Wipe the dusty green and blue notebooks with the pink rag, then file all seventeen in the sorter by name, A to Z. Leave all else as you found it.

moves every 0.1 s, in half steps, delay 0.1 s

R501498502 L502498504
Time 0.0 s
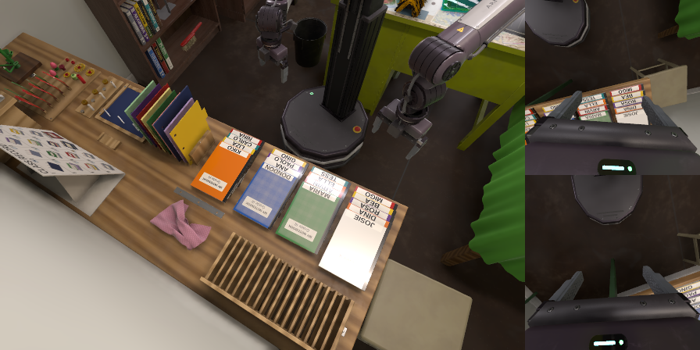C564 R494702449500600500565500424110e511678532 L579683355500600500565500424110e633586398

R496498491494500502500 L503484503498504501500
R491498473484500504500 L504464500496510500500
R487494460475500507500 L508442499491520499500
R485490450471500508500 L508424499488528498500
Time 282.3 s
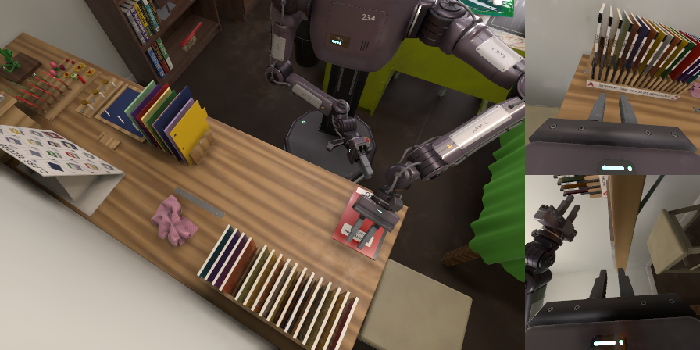C564 R575733353526500403500600500019e500717466 L549706292444550434418479553024e655643366

L538552579536508498500
L539550577535508496500
L531540563529508496500e521496515
L521526545519506498500e512494508
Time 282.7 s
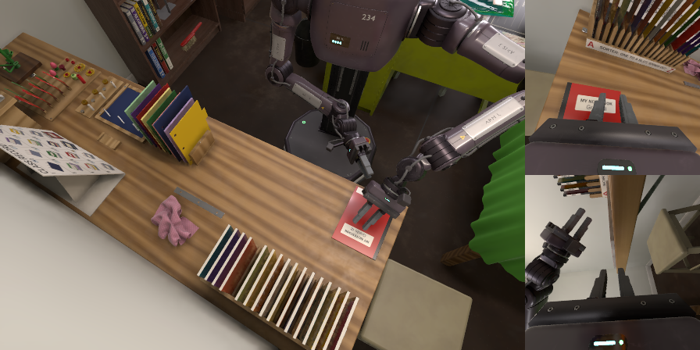C564 R575733353526500403500600500019e500717466 L558718308442566452421467551024e662644372

L510512524511502500500e506498504
hold
hold
hold
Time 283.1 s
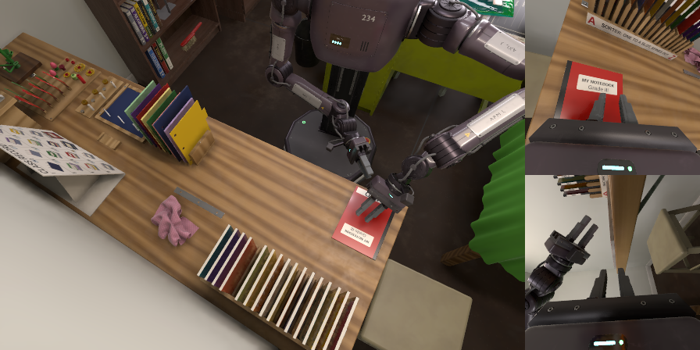C564 R575733353526500403500600500019e500718466 L560720312441569458421464550024e663643372

R502500495 L499530503
R503500486 L499556503
R504500474 L501550502
R506502467 L499524503
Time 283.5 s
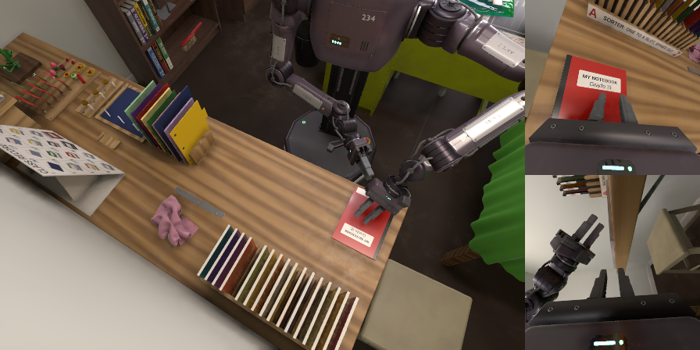C564 R576733350526500403500600500019e501718463 L560728312442570458421464550024e661646371

R506500473 L505508513
R505500481 L513506525
L524506542
R499498498500500500480 L529506553
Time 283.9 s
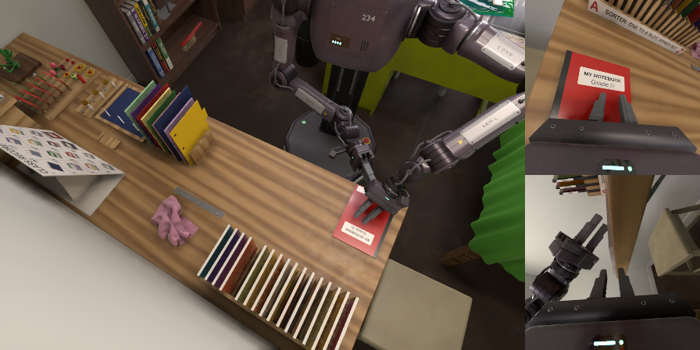C564 R577734345526500403500600500019e504717460 L561729314441569457421464550024e663647372

R500498500 L527506547
R500500496 L517506534
R500500496 L509506520
hold
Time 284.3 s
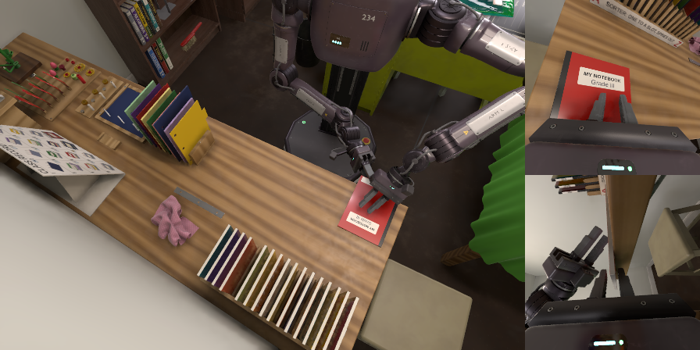C564 R577734344526500403500600500014e504717459 L566729323441569457421464550024e669647378

hold
hold
hold
hold
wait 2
